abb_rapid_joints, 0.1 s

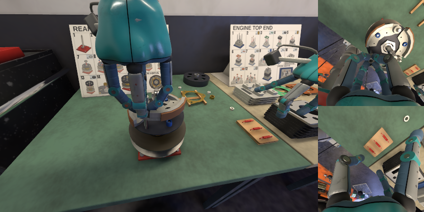R joints 86 90 -108 136 -97 61 -29, 294 -350 109, -4 1 -100, 1 -100 -1, 43, tips 0 -29 123, 94 0 110, 0 28 123, -96 0 108. L joints 129 18 -114 111 -58 42 89, 304 -10 162, -1 0 -100, 100 -8 -1, 9, tips 0 11 123, 11 0 123, 0 -11 123, -12 0 123. Torso joints 466. Base. Head -9 38. Camera 162 -14 271, 78 -13 -62, -16 -99 0
T_ROB_R: MoveAbsJ [86.3,90.2,-107.6,136.2,-96.8,61.1,-28.8], vmax, fine, tool0;
T_ROB_R: g_MoveTo 43.4;
T_ROB_R: Set_thumb [0.0,-28.6,123.2];
T_ROB_R: Set_index [94.1,0.0,110.5];
T_ROB_R: Set_middle [0.0,28.2,123.0];
T_ROB_R: Set_ring [-96.1,0.0,108.4];
T_ROB_L: MoveAbsJ [128.5,17.7,-113.9,110.7,-58.4,41.8,89.2], vmax, fine, tool0;
T_ROB_L: g_MoveTo 9.1;
T_ROB_L: Set_thumb [0.0,11.0,122.9];
T_ROB_L: Set_index [10.7,0.0,122.5];
T_ROB_L: Set_middle [0.0,-11.5,123.4];
T_ROB_L: Set_ring [-12.0,0.0,122.5];
Set_torso [465.6];
Set_base [0.0,0.0,0.0];
Set_head [-9.3,38.0];

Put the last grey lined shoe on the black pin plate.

T_ROB_R: g_MoveTo 43.6;
T_ROB_R: Set_thumb [0.0,-28.7,123.1];
T_ROB_R: Set_index [96.2,0.0,108.4];
T_ROB_R: Set_middle [0.0,28.0,122.8];
T_ROB_R: Set_ring [-96.2,0.0,108.3];
T_ROB_L: MoveAbsJ [128.5,18.1,-114.2,111.6,-59.7,40.3,89.1], vmax, fine, tool0;
T_ROB_L: g_MoveTo 0.0;
T_ROB_L: Set_thumb [0.0,-6.8,111.5];
T_ROB_L: Set_index [-12.6,0.0,106.7];
T_ROB_L: Set_middle [0.0,14.6,106.3];
T_ROB_L: Set_ring [11.2,0.0,106.4];
